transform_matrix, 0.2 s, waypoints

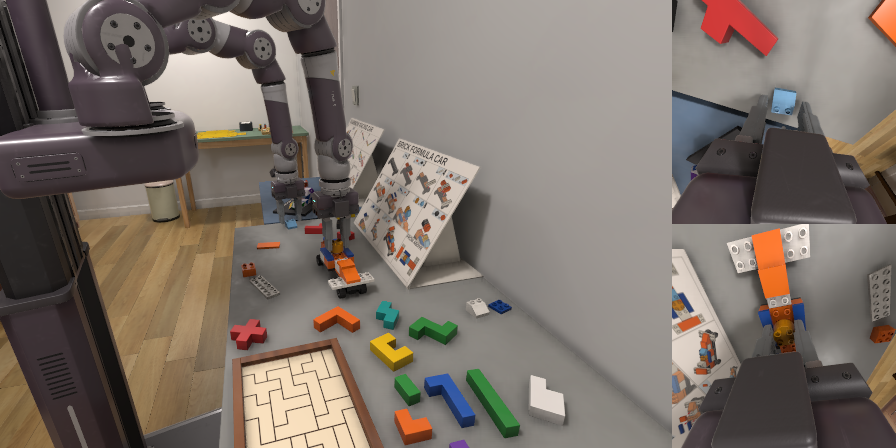R 420 -80 88, 0 0 -100, -99 11 0, 30. L 423 280 31, 0 0 -100, -100 2 0, 45. Base. Camera 91 -806 447, 38 85 -37, 91 -42 -3
right matrix: -0.112 -0.994 -0.005 0.420 -0.994 0.112 -0.002 -0.080 0.003 0.005 -1.000 0.088; gripper: 0.030
left matrix: -0.020 -1.000 -0.004 0.423 -1.000 0.020 0.003 0.280 -0.003 0.004 -1.000 0.031; gripper: 0.045
base: 0.000 0.000 0.000

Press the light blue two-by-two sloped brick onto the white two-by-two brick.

right gripper: 0.000
left matrix: -0.025 -1.000 0.002 0.423 -1.000 0.025 -0.001 0.280 0.001 -0.002 -1.000 0.021
